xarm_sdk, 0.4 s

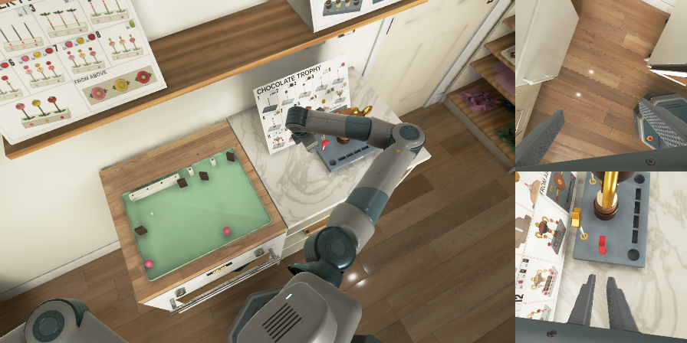R 300 -664 967, -19 -29 -94, -84 54 0, 20. L 560 554 1071, 0 0 -100, 0 -100 0, 128. Base. Camera 119 8 2063, 25 -38 -89, -85 -52 -2
right.set_servo_cartesian([299.8, -664.4, 966.9, -180.0, -20.3, -123.0])
right.set_gripper_position(131)
left.set_servo_cartesian([559.6, 553.8, 1071.4, -179.9, 0.1, 0.0])
left.set_gripper_position(850)
base.move(0.0, 0.0, 0.0)

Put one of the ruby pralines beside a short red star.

right.set_servo_cartesian([347.3, -562.7, 967.2, -179.8, -18.7, -127.9])
right.set_gripper_position(272)
left.set_servo_cartesian([559.5, 553.7, 1071.6, -180.0, 0.1, 0.0])
